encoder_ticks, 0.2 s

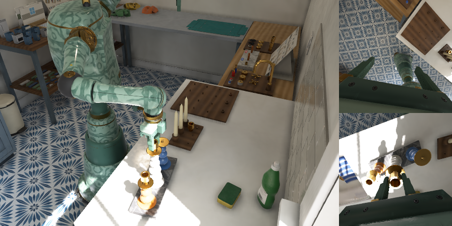R joints 32 86 -33 81 -127 106 167, 353 -616 234, 0 0 -100, 47 88 0, 33. L joints 133 42 -116 77 161 -124 74, 482 307 493, 1 0 -100, 0 -100 0, 110. Torso joints 510. Base. Camera 391 -1401 945, 2 81 -59, 100 -2 1
2416,3023,1674,2967,604,3252,3954,33,3564,2523,731,2924,3884,637,2893,110,510,0,0,2048

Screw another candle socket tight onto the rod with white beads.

2414,3025,1673,2968,607,3249,3958,25,3564,2523,731,2924,3884,637,2894,110,510,0,0,2048
